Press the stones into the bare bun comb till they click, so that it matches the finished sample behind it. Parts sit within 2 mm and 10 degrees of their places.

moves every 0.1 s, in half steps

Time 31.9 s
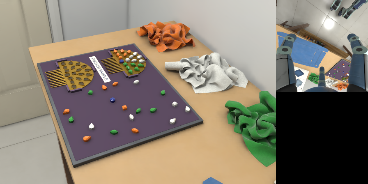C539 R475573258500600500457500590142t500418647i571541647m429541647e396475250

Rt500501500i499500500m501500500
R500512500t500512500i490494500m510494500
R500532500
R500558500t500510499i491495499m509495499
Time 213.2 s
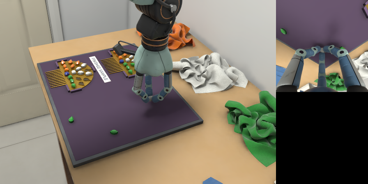C539 R511622393500600500580500560009t500487647i511506647m489506647e454513347

R424500565500510500500
R422500568500510500500
R424500567501510502500
R424500567501510502500
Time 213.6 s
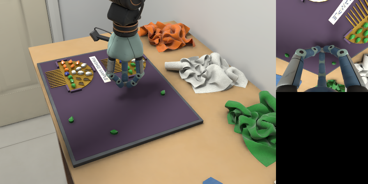C539 R494622408500600500584500554009t500487647i511506647m489506647e446510354

R424500565500510500500
R424500565500510500500
R424500567501510502500
R426502565502510501500
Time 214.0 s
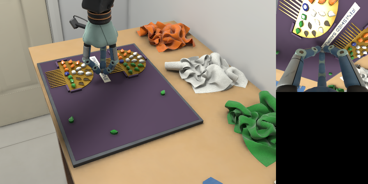C539 R477622422500600500588500547009t500487647i511506647m489506647e438510362

R436508557502508499500
R446516548500506500500
R462520533501504502500
R479518519501504502500
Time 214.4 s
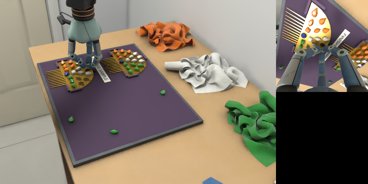C539 R466625431500600500590500543009t500487647i511506647m489506647e433513368

R492508509
hold
hold
hold
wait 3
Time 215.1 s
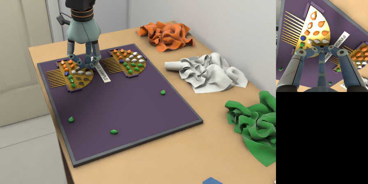C539 R466626432500600500591500542009t500487647i511506647m489506647e433514369

R498506499
R498510499
R498512501
R500508500
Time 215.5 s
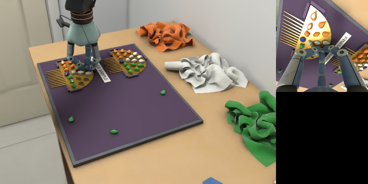C539 R465628432500600500591500542009t500487647i511506647m489506647e433515369

R500506500
R500504500i498499499m502499499
R500504500t500501500i499500500m501500500
Rt500499500i501501500m499501500
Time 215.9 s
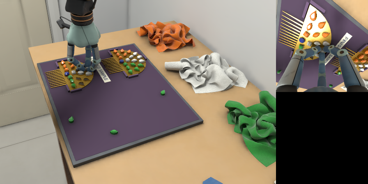C539 R465629432500600500591500542010t500487647i511507647m489507647e434515370

R500500500t500497500i502501500m498501500
Rm498501500
hold
hold
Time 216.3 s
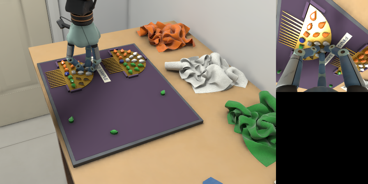C539 R465629432500600500591500542014t500484647i513508647m487508647e434515370

hold
hold
R500490500
R500482500t500506500i495497500m505497500
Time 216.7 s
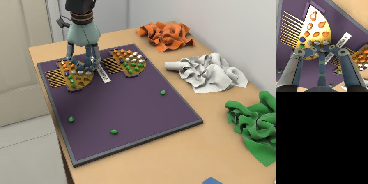C539 R465628432500600500591500542015t500484647i513508647m487508647e433515369

R500486500
R500494500t500506500i495497500m505497500
Rt500506500i495497500m506497500
Rt500500499i499500500m501500500
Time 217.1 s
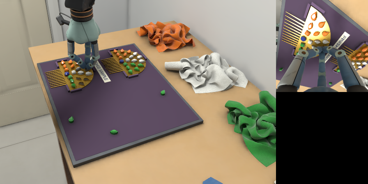C539 R465626432500600500591500542002t500491647i508505647m492505647e433514369

R500504500
R500508500t500498499i501500499m499500499
R500510500
R500512500
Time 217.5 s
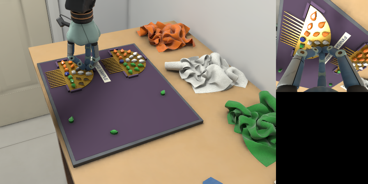C539 R465627432500600500591500542003t500490646i508504646m492505647e433515369

R500514500
R500518500
R500520500t500500501i501501501
R499522498500500500500i501502501m499502501
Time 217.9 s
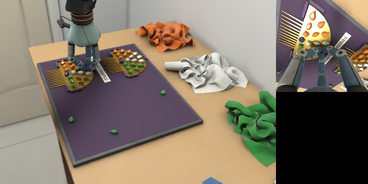C539 R466629432500600500591500542003t500490646i508504646m492504646e434515370

R498526499t500502499i497499499m503499499
R498528499t500504498i494497497m506497497
R500528500t500504498
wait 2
R499514498
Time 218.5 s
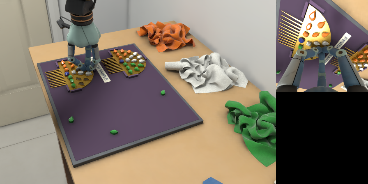C539 R466629432500600501591499542002t500491645i508504645m492504645e434515370

R499502498t500503499i496498498m505498498
R500498500t500501499i498499499m502499499
R500494500t500499500i501500500m499500500
R500484500t500497500i502501500m498501500
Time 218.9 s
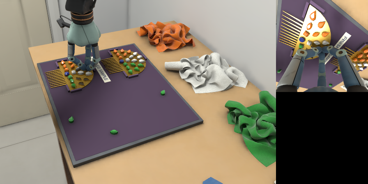C539 R466628432500600500591500542002t500491645i508504645m492504645e433515369

R499472498500498500500t500499500i501500500m499500500
R505472484500490500500t500494501i506504501m494504501
R513480467500482500500t500494501m494504501
R523490445500470500500i505504501
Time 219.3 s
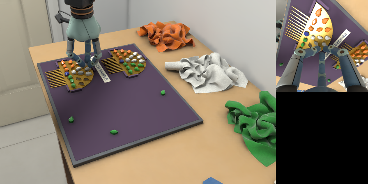C539 R467623428500600501587500549012t500485646i512506646m488507646e433510366

R528496427500460500500m497502501
R532498415500454500500t500499500
R535500410500448500500t500499500i501501500
R535500410498448501500
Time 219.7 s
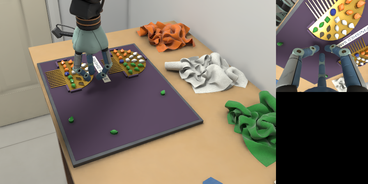C539 R474622411500600501565499576018t500483647i515509646m485508647e436503356

R536500407498448499500
R538500407499448498500
R536500407500448500500
R536500407498446501500
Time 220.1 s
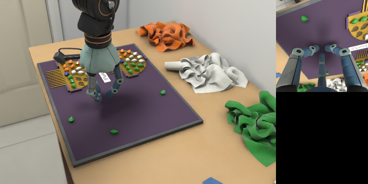C539 R482622390500600501531499595019t500482647i515509646m485508647e440498346

R535500410498448501500
R532500421498454499500
R526502434499462498500
R518502455500474500500
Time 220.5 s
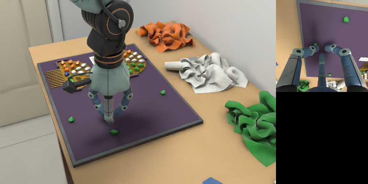C539 R489622372500600501496499600019t500482647i515509646m485508647e442495338

R511502474498484501500
R505502488
hold
R500500500
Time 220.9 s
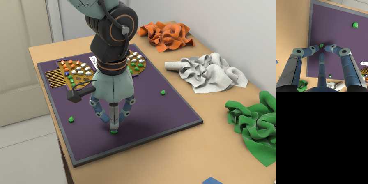C539 R491623369500600500489500599019t500482647i515509646m485508647e443495336

hold
hold
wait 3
R500514500500504500500t500502499i498499499m503498499
R500528500500506500500
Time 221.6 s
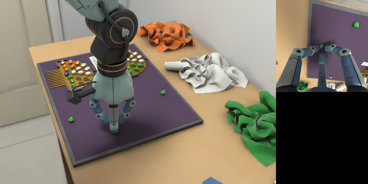C539 R491624369500600500490500600019t500482646i515509646m485508647e444496337

R500532500
R500528500t500501500
R500518500i499499500
R500510500
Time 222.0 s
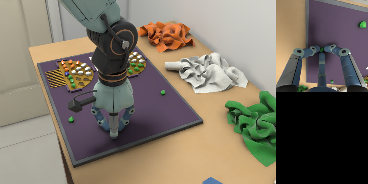C539 R491630369500600500492500600014t500484646i513508645m488507646e446499338

Rt500499501i501500501m498502501
hold
Rt500504501i497499501m503498501
Rt500505500
Rt500506500i496498500m505497500
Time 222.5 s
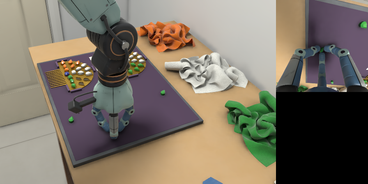C539 R491630369500600500492500600011t500487647i512507647m489507647e447499339

Rt500506500i495497500m505497500
Rt500502499i497498499m503498498
Rt500502498i497498498m504498497
hold
